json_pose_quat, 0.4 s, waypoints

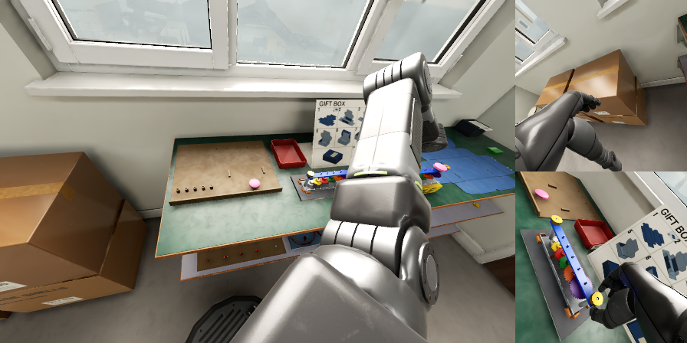R 134 -732 106, -1 0 -100, 100 0 -1, 18, tips 15 24 125, 15 70 125, 6 44 74, -10 40 66, -21 39 59. L 451 241 248, 0 0 -100, -100 0 0, 96, tips 15 12 123, 21 -106 124, 4 -106 125, -13 -107 122, -28 -104 102. Base. Head -46 41. Camera 122 -62 558, 42 -54 -73, -71 -70 10
{"right": {"position": [0.134, -0.732, 0.106], "rotation": [0.002, -0.705, -0.709, 0.005], "gripper": 0.018, "thumb": [0.015, 0.024, 0.125], "index": [0.015, 0.070, 0.125], "middle": [0.006, 0.044, 0.074], "ring": [-0.010, 0.040, 0.066], "little": [-0.021, 0.039, 0.059]}, "left": {"position": [0.451, 0.241, 0.248], "rotation": [0.001, 0.707, -0.707, -0.001], "gripper": 0.096, "thumb": [0.015, 0.012, 0.123], "index": [0.021, -0.106, 0.124], "middle": [0.004, -0.106, 0.125], "ring": [-0.013, -0.107, 0.122], "little": [-0.028, -0.104, 0.102]}, "base": [0.000, 0.000, 0.000], "head": [-0.798, 0.721]}

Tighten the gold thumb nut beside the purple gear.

{"right": {"position": [0.134, -0.732, 0.100], "rotation": [0.000, -0.321, -0.947, 0.000], "index": [0.015, 0.068, 0.125], "ring": [-0.010, 0.040, 0.065]}, "left": {"position": [0.451, 0.242, 0.248]}}
